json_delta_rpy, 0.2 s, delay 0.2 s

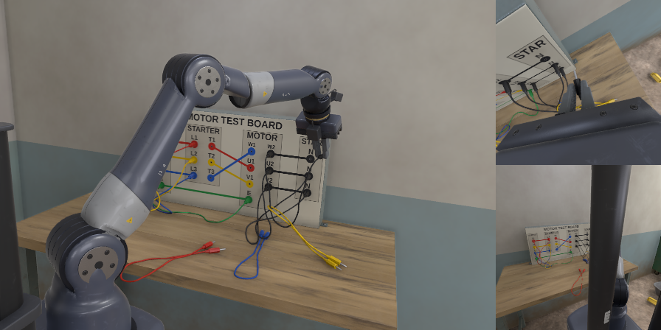R 634 -314 271, 48 -10 -87, -20 -98 0, 12. Base. Camera -459 -458 503, 92 30 -25, 32 -94 5

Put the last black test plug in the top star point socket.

{"arm": {"position": {"x": 11.2, "y": 9.2, "z": 4.5}, "rotation": {"roll": 0.3, "pitch": -0.2, "yaw": 3.5}, "grip": 0.00}}
